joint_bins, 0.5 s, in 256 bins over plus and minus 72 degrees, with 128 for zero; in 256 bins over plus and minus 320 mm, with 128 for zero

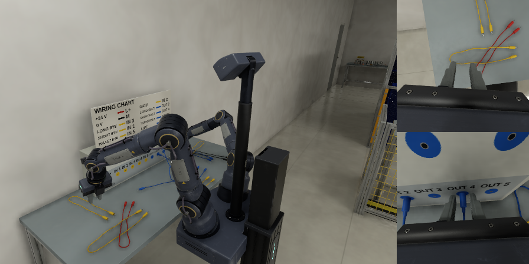R joints 35 57 23 67 -49 13 5, 722 -414 85, 72 0 -69, 0 -100 0, 26. L joints 12 1 -18 107 -3 46 -44, 408 407 253, 37 -7 -93, -21 -98 0, 26. Torso joints 531. Base. Camera -421 873 890, 53 -76 -37, -81 -58 2

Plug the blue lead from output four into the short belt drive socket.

131 108 124 154 129 122 133 61 128 128 128 128 128 128 128 60 128 128 128 128
